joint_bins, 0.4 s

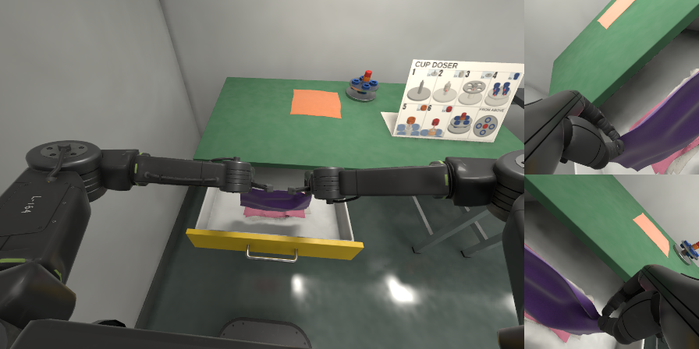R joints 86 36 -114 111 -144 65 -85, 512 -103 907, 0 0 -100, 100 1 0, 0, tips 14 33 103, 15 46 104, 6 38 52, -8 36 47, -18 35 43. L joints 77 35 -103 110 34 -72 91, 512 81 908, 0 0 -100, -100 -1 0, 0, tips 13 -35 103, 14 -46 104, 5 -38 52, -8 -36 47, -18 -35 43. Torso joints 775. Base. Head 5 50. Camera 131 7 1440, 64 6 -77, 9 -100 0

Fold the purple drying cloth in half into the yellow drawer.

112 123 123 116 111 122 137 0 128 128 128 128 128 128 128 128 128 128 128 128 128 128 128 114 123 121 116 112 137 135 0 128 128 128 128 128 128 128 128 128 128 128 128 128 128 128 128 128 128 128 128 128
